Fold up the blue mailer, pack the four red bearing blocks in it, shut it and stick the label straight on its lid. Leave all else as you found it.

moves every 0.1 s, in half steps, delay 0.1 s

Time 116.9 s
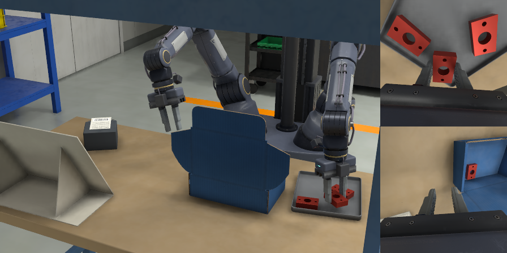C523 R483669647521594474587470461030e502598733 L600699594505599487595500533040e620600664

L411422523500538500500
L409434526500536500500
L405442528500536500500
L398448530502536501500
L395458530502534501500
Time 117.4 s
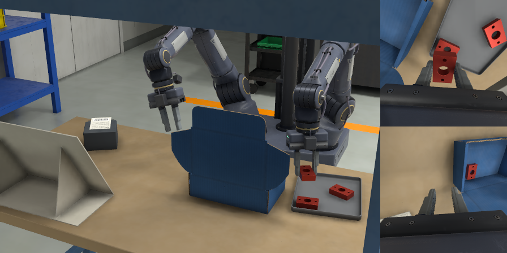C523 R483669647521594474587470461030e502598733 L575682600500599486600500499040e617597670

L393472529500536500500
L389488528499538502500
L392510525499540502500
L399538518500540500500
L416556511500538500500
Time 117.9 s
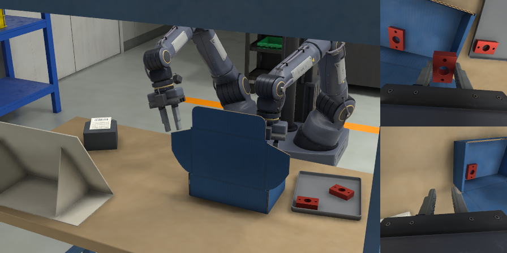C523 R483669647521594474587470461030e502598733 L546682607496599487593499464040e603602667

L452540505500524503500
hold
hold
hold
L502500501
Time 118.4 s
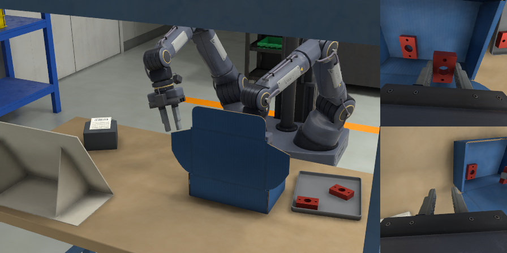C523 R483669647521594474587470461030e502598733 L540688607493599488589501455040e600605664

hold
hold
L503498500
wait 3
L503536500
L503574497
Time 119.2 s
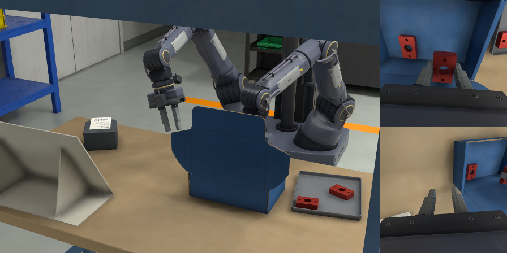C523 R483669647521594474587470461030e502598733 L540691607493599488589501455040e599606664

L504592495
L503584497
L503560500
L502532501
L502512501
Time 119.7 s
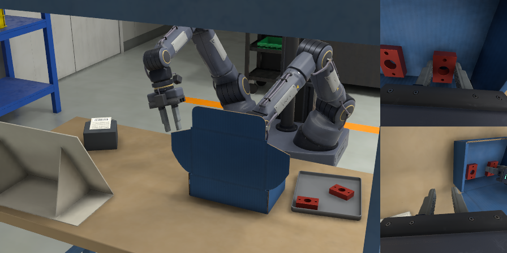C523 R483669647521594474587470461030e502598733 L540710606493599488589501455040e594612659

hold
hold
L502500501500498500536
hold
L502500501500500500500
hold
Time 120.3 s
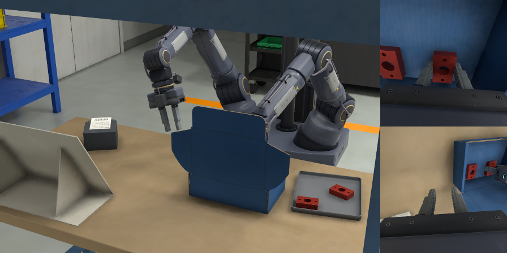C523 R483669647521594474587470461030e502598733 L540710606494599488590500456040e594612659

hold
hold
hold
hold
L502490501
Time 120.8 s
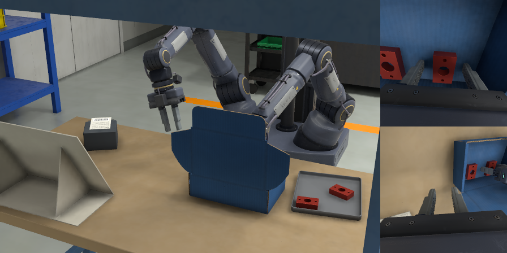C523 R483669647521594474587470461030e502598733 L540710606494599488589500455076e594612659

L503456505
L505420507
L505402509
L512402510500502500500
L548424508500508500500
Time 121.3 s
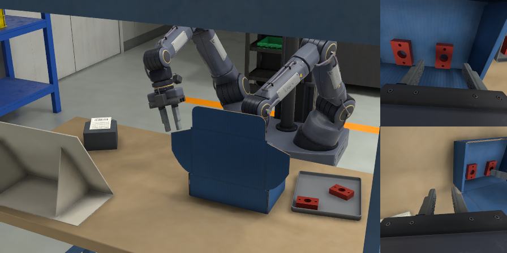C523 R483669647521594474587470461030e502598733 L542691608493599488589500455076e600605664

L587448507500516500500
L613472508501518498500
L616486507501518498500
L617496509500518500500
L616504510500518500500
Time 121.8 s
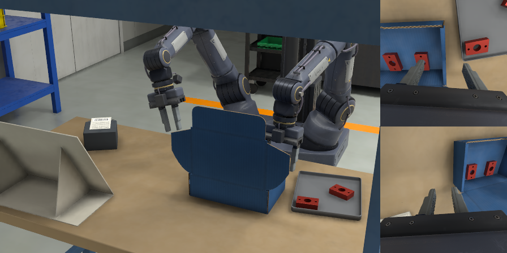C523 R483669647521594474587470461030e502598733 L569684609491599489581500442076e622596670

L617512509500516500500
L615520509501514498500
L613526510500514497500
L615528512498514499500
L611530513500514500500
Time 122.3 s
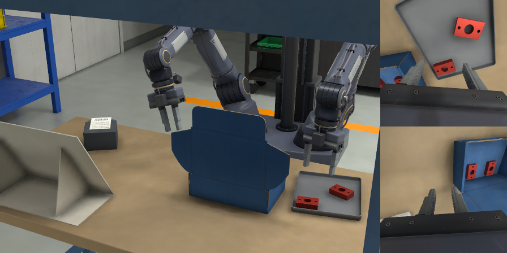C523 R483669647521594474587470461030e502598733 L599690612490599490572500431076e640594677

L600532510500512500500
L566522508501508498500
hold
L502498501
L499498502
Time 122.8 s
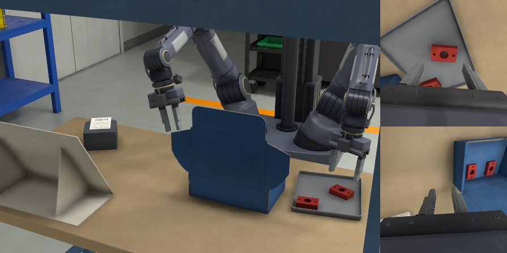C523 R483669647521594474587470461030e502598733 L613694613490599491568500426076e645594679

hold
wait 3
L499496502
hold
hold
L502500501
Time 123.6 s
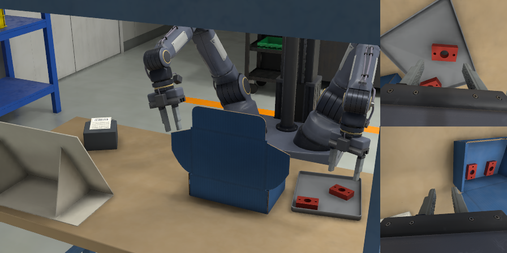C523 R483669647521594474587470461030e502598733 L613694613490599491568500426076e645593679

L502516501
L500546503499498502500
L500560503
L500554503500498500500
L502540501
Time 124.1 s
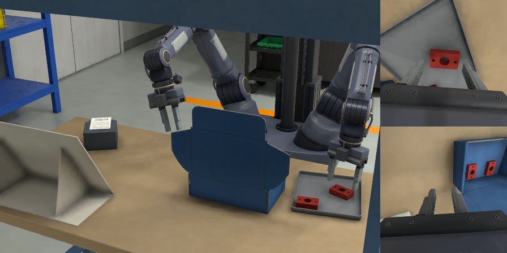C523 R483669647521594474587470461030e502598733 L613704613490599491568500427076e642595674

L500534503
L502524501
hold
hold
hold
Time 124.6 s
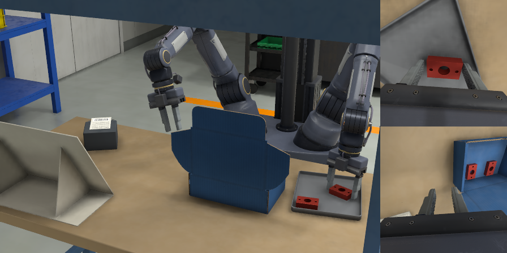C523 R483669647521594474587470461030e502598733 L613710613490599491569500427076e641597670

L500498503
L500498503500500500460
L500498503500500500460
L502498501500500500460
L502498501500500500460
L500500500500500500490
L500500500499500502490
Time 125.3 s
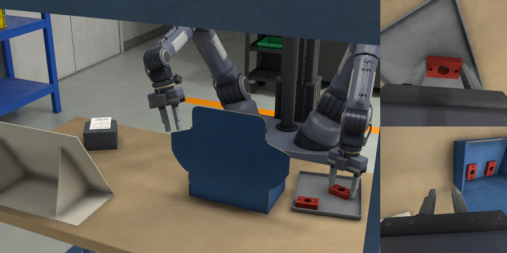C523 R483669647521594474587470461030e502598733 L613710613490599491569500427063e641597670

L499500502499500502490
L500500503500500500500
hold
hold
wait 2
L489468504
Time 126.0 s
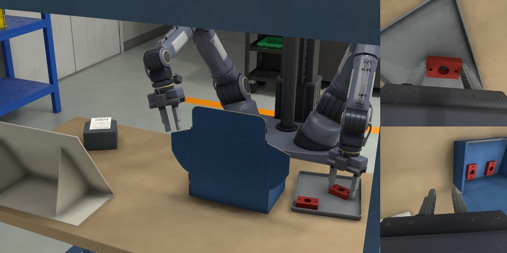C523 R483669647521594474587470461030e502598733 L613710613490599491569500427063e641597670

L472436508500498500500
L438424516500494500500
L407430522500492500500
L392432525500492500500
L390434526500492500500
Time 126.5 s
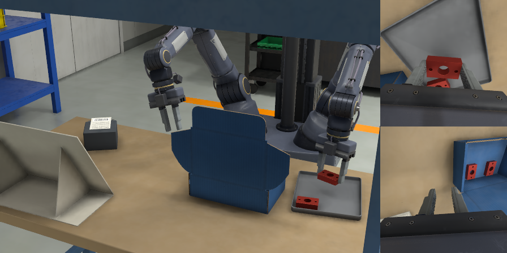C523 R483669647521594474587470461030e502598733 L598694616491599490572500430063e639593678

L390438526500490500500
L389442525499488502500
L384446524499488502500e440498497
L383452525500486500500
L382468527500484500500
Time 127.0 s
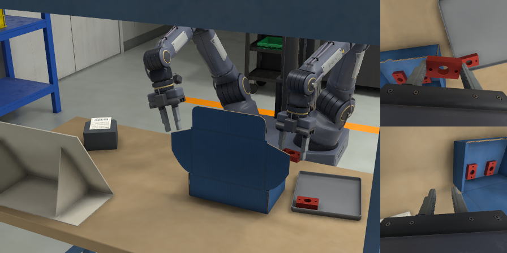C523 R483669647521594474587470461030e502598733 L568679623492599489578499438063e626592678

L382488527499484502500
L383512528500484503500
L384532531500484503500
L391550535499484502500
L405558533499488502500
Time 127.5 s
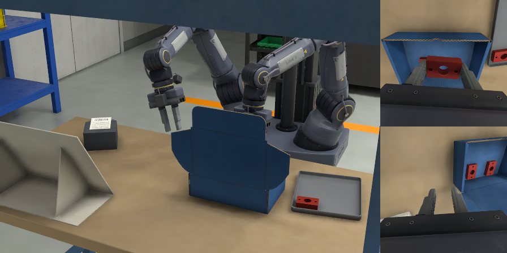C523 R483669647521594474587470461030e502598733 L536681631493599488587500451063e602598676

L441540521500492500500
L482512506
hold
hold
L504498501
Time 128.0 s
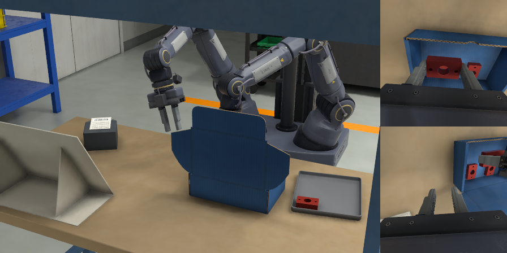C523 R483669647521594474587470461030e502598733 L526688634494599488589500455063e594601676

hold
L503518500
L503556497
L504582495
L503590497
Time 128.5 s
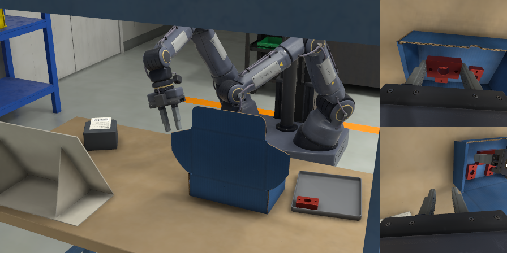C523 R483669647521594474587470461030e502598733 L526698634494599488589499455063e591604674

L503574497
L503548500
L503520503
L503506503
hold
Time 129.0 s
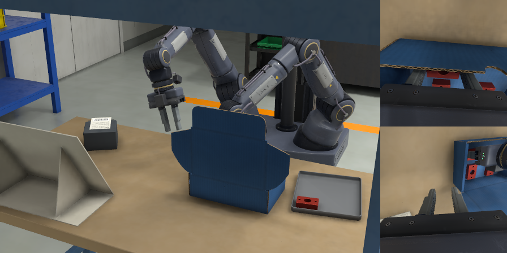C523 R483669647521594474587470461030e502598733 L526710633494599488589500455063e587608671

hold
L503500500500500500510
L503500500500500500509
hold
hold
hold
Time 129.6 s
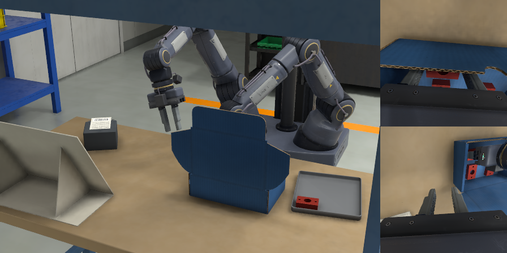C523 R483669647521594474587470461030e502598733 L526710633494599488589500455072e587608671

hold
L502476504
L503436505
L505406509
L507398511
L523416491500512500500
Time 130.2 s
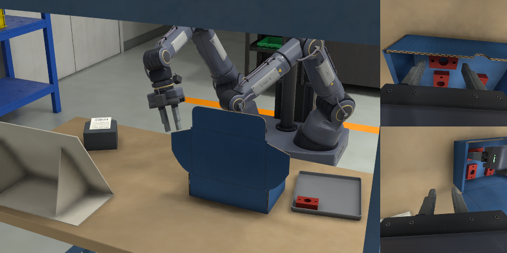C523 R483669647521594474587470461030e502598733 L527696634494599488589500455072e594602675

L555444455500534500500
L584466429500550500500
L595476425500558500500
L600478429500562500500
L599484436500566500500
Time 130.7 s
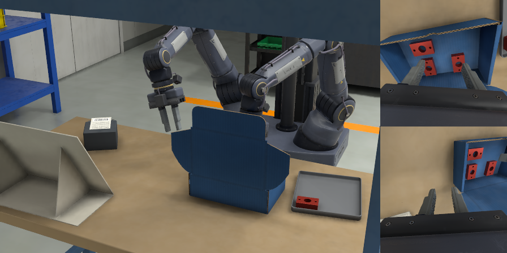C523 R483669647521594474587470461030e502598733 L544684620490599491566500425072e613599667

L598494444500566500500
L596504447500566500500
L591516453498566499500
L587526455498568499500
L581538458500568500500
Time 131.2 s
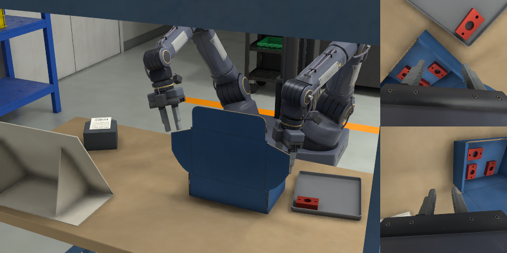C523 R483669647521594474587470461030e502598733 L569685605486599498512500401072e628601660

L574552457500568500500
L556548466500554500500
L528526484
L507502498497506500500
hold
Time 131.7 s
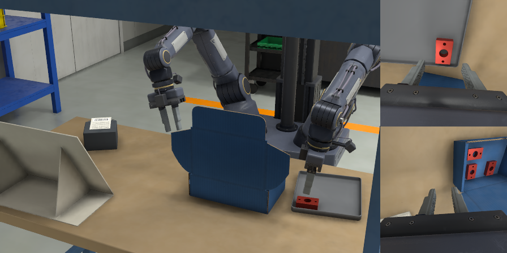C523 R483669647521594474587470461030e502598733 L583694597487599505470500405072e633606654

L500498503500500500500
hold
hold
L502516501500500500476
L503532503
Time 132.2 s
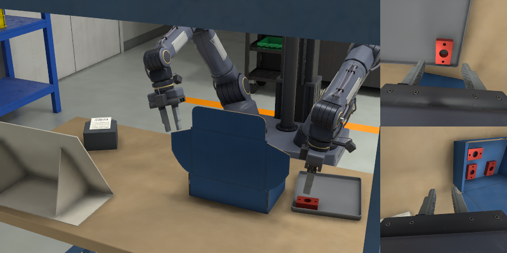C523 R483669647521594474587470461030e502598733 L583694597486599504470500405072e633606654

L505542504500498500500
L505540504
L503536503
L502534501
L502530501
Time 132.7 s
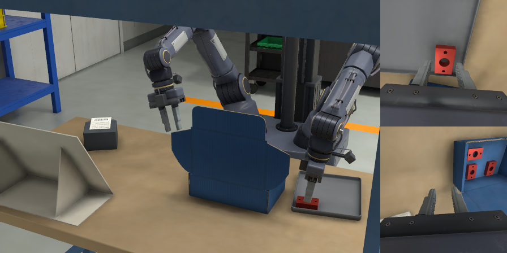C523 R483669647521594474587470461030e502598733 L584705598486599504470500404048e632609650

L502526501
L502516501
hold
hold
hold
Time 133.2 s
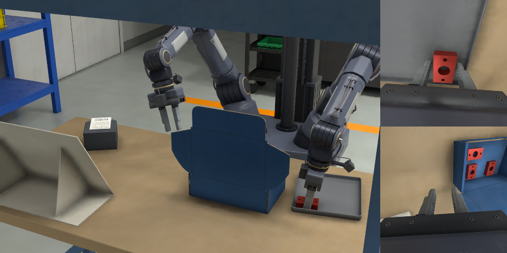C523 R483669647521594474587470461030e502598733 L584710598487599504470500404048e632611649

L500498503500500500460
L500498503500500500460
L502498501500500500460
hold
hold
L499498502500500500460
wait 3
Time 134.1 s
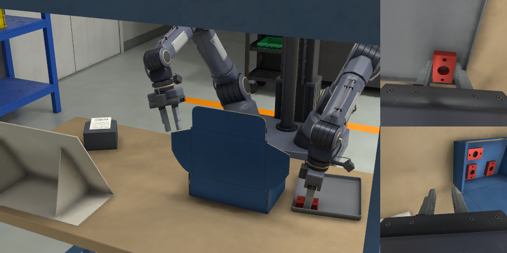C523 R483669647521594474587470461030e502598733 L584710598487599504470500404040e631611649

L502498501
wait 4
L500470503498496499500
L498440506498488499500
L487426513500468500500
L475424521500448500500
L463424529500440500500
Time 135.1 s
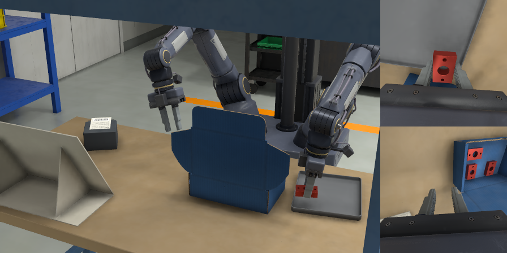C523 R483669647521594474587470461030e502598733 L581696600486599501492500400040e631604656

L452426536499438502500
L444434539500440500500
L437440544500438500500
L433454546502440501500
L431466549502438501500
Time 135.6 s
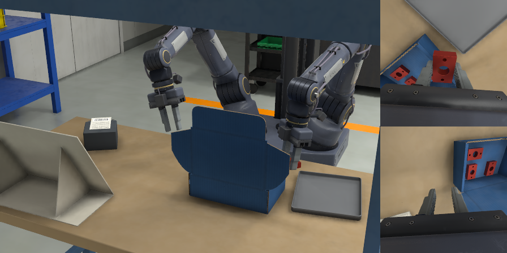C523 R483669647521594474587470461030e502598733 L566680610488599493547500412040e626597667

L432488548500438500500
L436512546500438500500
L443540544499440502500
L451558540499442502500
L474542525500464500500
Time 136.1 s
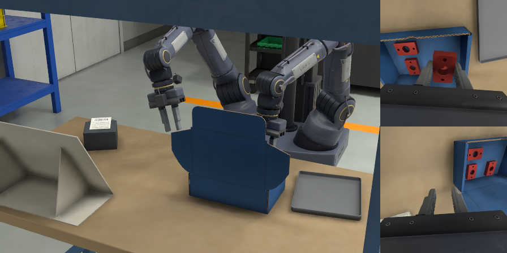C523 R483669647521594474587470461030e502598733 L549686622493599487586499450040e612597672

L492514509
L502500501500498503500
hold
hold
L501534498
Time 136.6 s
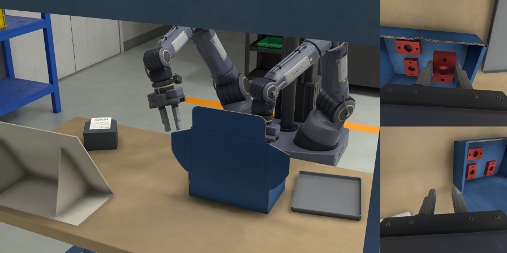C523 R483669647521594474587470461030e502598733 L548688623493599487589500455040e611597672

L501572496
L501594496
L501586496500500500500
L501560498
L503534500
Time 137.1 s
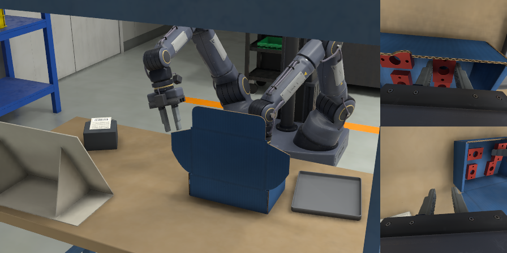C523 R483669647521594474587470461030e502598733 L548708622494599488589500455040e603603666

L503510500
hold
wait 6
L503498500500500500510
L503498500500500500508
hold
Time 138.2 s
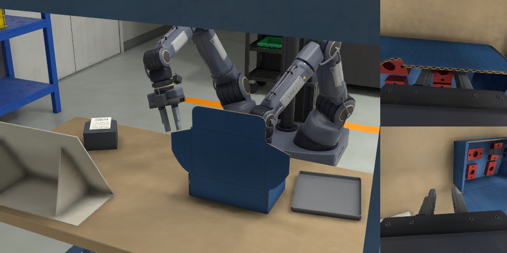C523 R483669647521594474587470461030e502598733 L548710621494599487589500455040e602603665

hold
hold
hold
L502476504
L504438508
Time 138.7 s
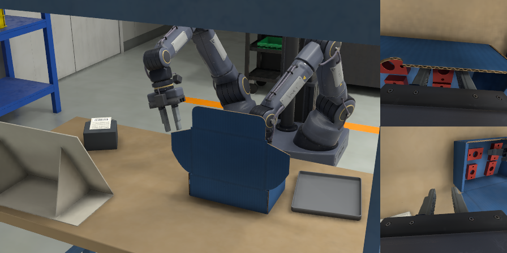C523 R483669647521594474587470461030e502598733 L548710622494599488589500455048e603603666

L505406509
L507400511
L504420508
L502462504
L502492501
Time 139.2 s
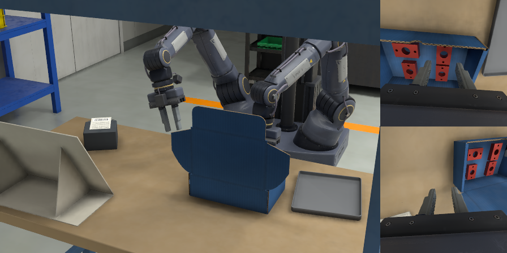C523 R483669647521594474587470461030e502598733 L549689623493599487589500455048e611597672

hold
hold
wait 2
R502492501e500494497 L502492501e495494503
R502480501e500484497 L502480501e495482503
R502466501e500470497 L502468501e496468502
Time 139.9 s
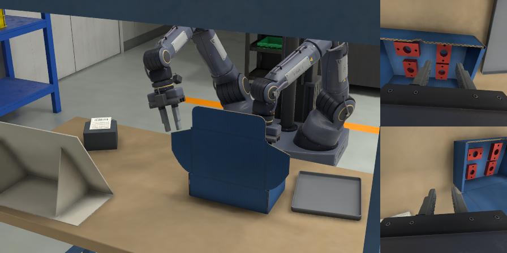C523 R483668647521594474587470461030e502597733 L549687623494599488589500455048e611595672

R502456501e498462499 L503458500e498460499
R502446501e498458499 L502446501e502456501
R502448501e501458498 L502446501e503458500
R502452501e500458497 L502452501e500458500
R503458503e500460497 L502460501e497460497
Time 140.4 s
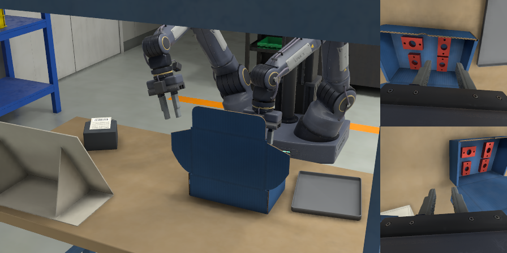C523 R483656647521594474587470461030e502586733 L549675623494599487589500455048e611584673

R502458501e500460497 L502458501e498460499
R502462501e498462496 L502462501e498462499
R502460501e498462496 L502460501e498460499
R503458503e498458499 L502458501e498458499
R503456503e500458497 L502456501e498458499
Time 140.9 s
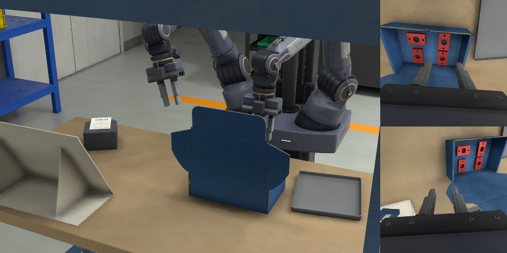C523 R483645647521594474587470461030e502575733 L549665623494599488589500455048e611573673

R502454501e500458497 L502456501e498458499
R502458501e498460496 L502458501e498460499
R502458501e498460496 L502458501e498460499
R503460503e498460496 L503460503e498460499
R503466503e498462496 L503468503e495462496
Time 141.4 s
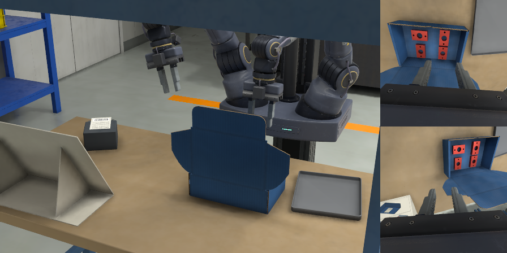C523 R483634647521594474587470461030e502564733 L549653623494599488589500455048e611562673

R502480501e498472496 L502480501e495472496
hold
hold
hold
R503494503
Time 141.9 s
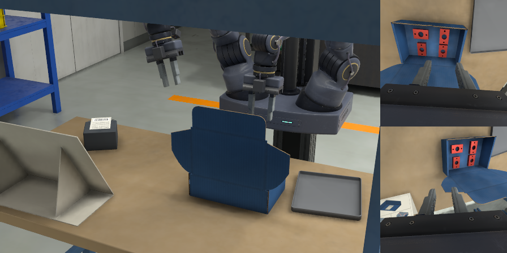C523 R483631647521594474587470461030e502560733 L549650623494599488589500455048e610558672

hold
L496490492
L483472468504500498500
L469456446505500497500
L464448439505500497500
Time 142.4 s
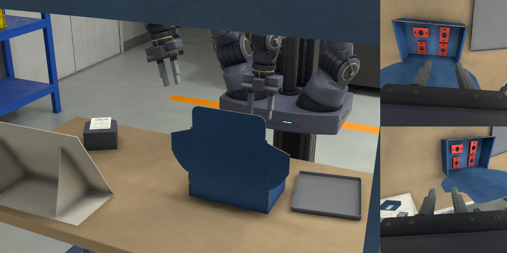C523 R483630647521594474587470461030e502560733 L546646619495599489589500455048e607561669

L466448444505500497500
L463444444508500496500
L465450445508500496500
L468464450508500496500
L473476454508498496500
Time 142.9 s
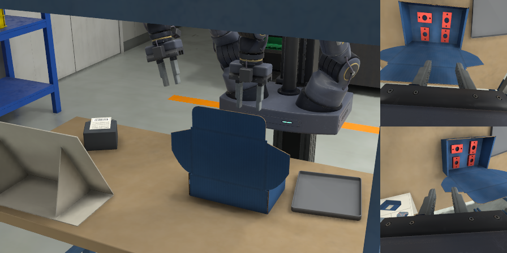C523 R483630647521594474587470461030e502560733 L537633603498600496589500454048e593574659

L478484464505498497500
L488490480
L498496496500500500500
hold
hold
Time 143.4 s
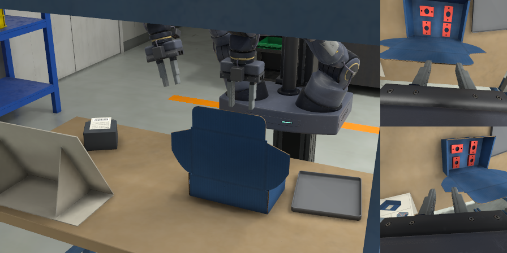C523 R483630647521594474587470461030e502560733 L532630597500600500589500455048e586584653

hold
hold
hold
L506500502
hold
L503498503
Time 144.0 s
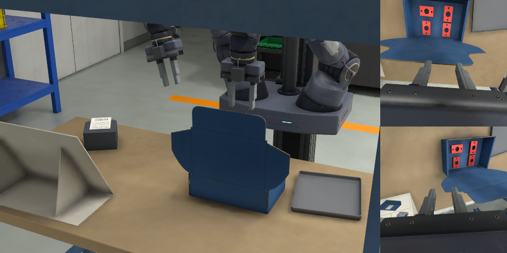C523 R483630647521594474587470461030e502560733 L533631597500600500589500455048e586584654

hold
hold
L503510500
L501524498
L505526504
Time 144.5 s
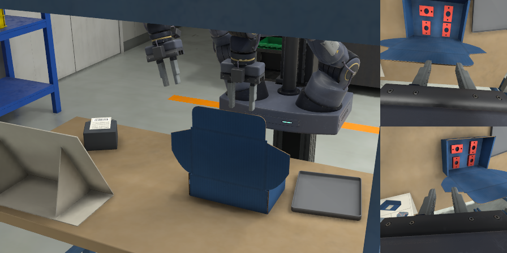C523 R483630647521594474587470461030e502560733 L533633597500600500589500455048e586584653

L510516516
L516510528
L521514538
L524526546496500502500
L528540551488500505500
